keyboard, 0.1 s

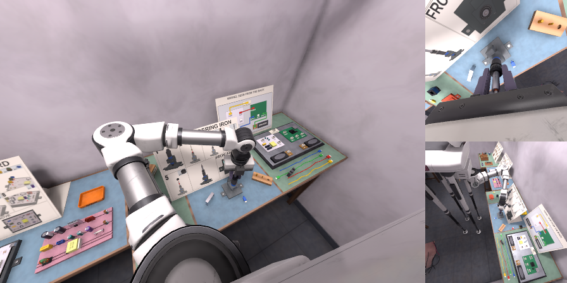R 99 549 327, -1 100 0, 100 1 4, 26. Base. Camera 682, 0 71 70, 100 0 0

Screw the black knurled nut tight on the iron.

> r4 z20
